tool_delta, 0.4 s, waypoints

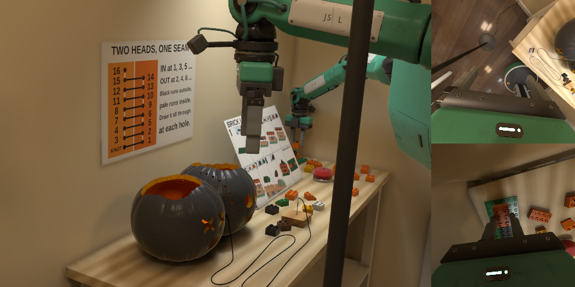R 378 509 2169, 0 100 -1, 83 -1 -56, 30. L 63 181 803, 0 100 0, -1 0 100, 110. Base. Camera 1345, 1 24 97, 100 -5 0

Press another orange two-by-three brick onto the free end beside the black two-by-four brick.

R496498518500501500490 L500499500500500500500 B500500500
